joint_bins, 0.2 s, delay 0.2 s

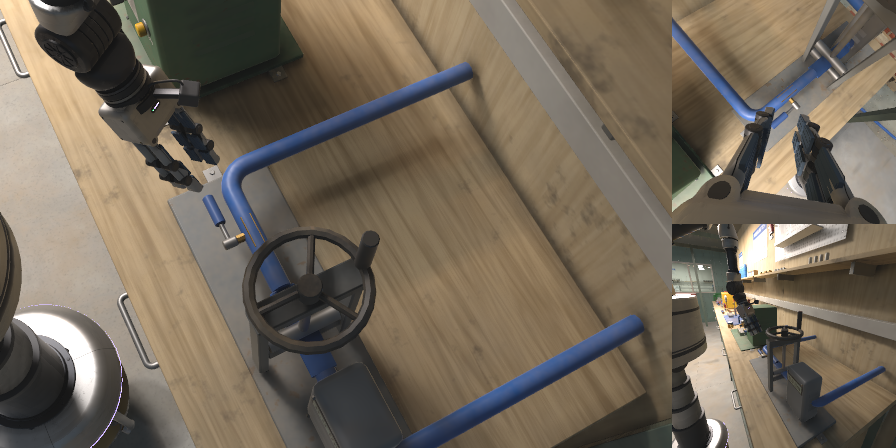R joints 38 50 129 -119 27 -1, 278 -323 1103, -7 -46 -89, -99 14 0, 36. Torso joints 376. Camera -147 -585 2078, 38 4 -92, 30 -95 8

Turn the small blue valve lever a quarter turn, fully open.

128 127 128 128 127 127 189 128
